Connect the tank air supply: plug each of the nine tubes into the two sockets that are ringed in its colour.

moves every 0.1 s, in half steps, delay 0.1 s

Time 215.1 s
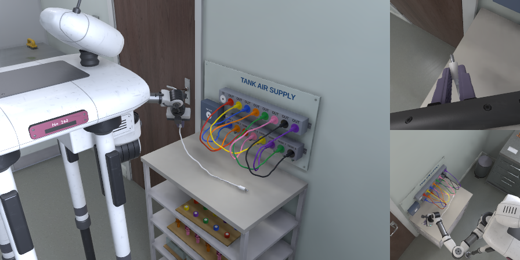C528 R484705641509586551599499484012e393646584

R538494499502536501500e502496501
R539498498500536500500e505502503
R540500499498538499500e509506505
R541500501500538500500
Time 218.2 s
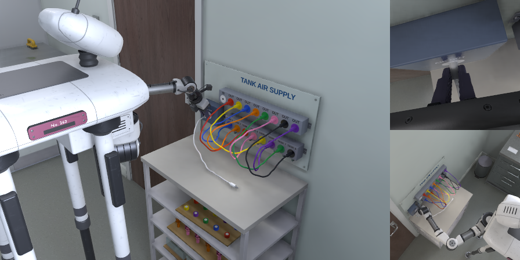C528 R515699653538586534567500425012e412648592

hold
R513500513505500496500
R509500508504500498500
R503500502501500498500
R498500499500500500500
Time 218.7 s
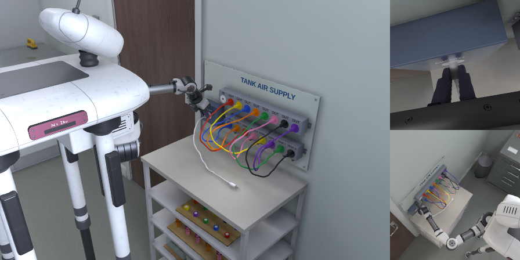C528 R515699653538586534567500425012e412647592

R499500497
hold
hold
R499500497500502500510
hold
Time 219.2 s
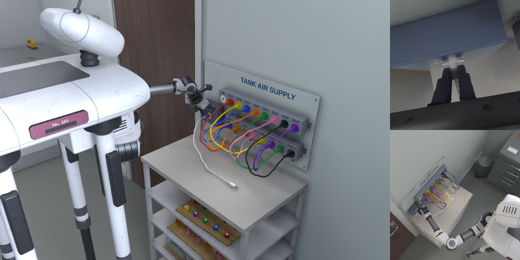C528 R515699653538586535567501425012e412648592

hold
hold
R493490496
R486474489
